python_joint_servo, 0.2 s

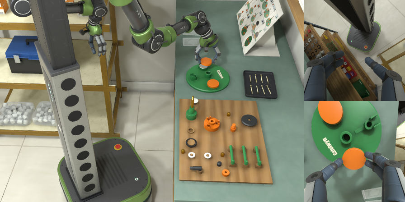R joints -22 18 66 -36 -66 -112, 590 -79 926, -1 1 -100, -80 60 2, 51, tips 0 -36 145, 12 32 147, -12 32 146. L joints -5 -48 128 -15 -95 -75, 118 191 962, -10 -39 -91, -24 90 -36, 50, tips 0 34 145, 12 -33 146, -12 -33 146. Torso joints 825. Base. Camera -351 -1330 2118, 33 64 -69, 89 -46 -1
right.servo_j([-0.380, 0.322, 1.147, -0.632, -1.154, -1.950])
right.gripper.move(0.051)
right.move_thumb(0.000, -0.036, 0.145)
right.move_index(0.012, 0.032, 0.147)
right.move_middle(-0.012, 0.032, 0.146)
left.servo_j([-0.094, -0.842, 2.236, -0.261, -1.656, -1.304])
left.gripper.move(0.050)
left.move_thumb(0.000, 0.034, 0.145)
left.move_index(0.012, -0.033, 0.146)
left.move_middle(-0.012, -0.033, 0.146)
torso.move(0.825)
base.move(0.000, 0.000, 0.000)

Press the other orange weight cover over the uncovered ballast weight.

right.servo_j([-0.411, 0.353, 1.054, -0.645, -1.112, -1.896])
right.gripper.move(0.036)
right.move_thumb(0.000, -0.029, 0.144)
right.move_index(0.012, 0.026, 0.146)
right.move_middle(-0.012, 0.026, 0.146)
left.servo_j([-0.096, -0.842, 2.236, -0.260, -1.656, -1.303])
left.move_thumb(0.000, 0.034, 0.146)
